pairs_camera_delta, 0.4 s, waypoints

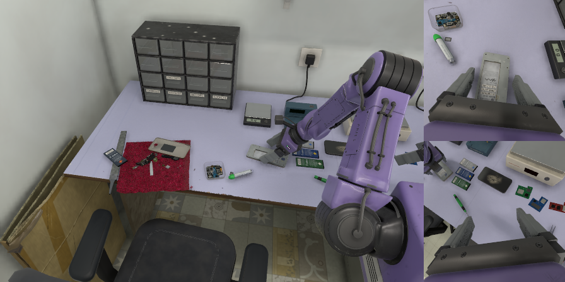R 579 36 859, -30 28 91, 86 -34 38, 94. L 199 34 1050, -59 40 70, 39 -61 69, 84. Camera 756, 0 -74 -67

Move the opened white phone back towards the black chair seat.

R: position x=+0 y=+0 z=+0 | L: position x=+0 y=+6 z=+6 rotation rx=+0.1 ry=+0.1 rz=+0.1
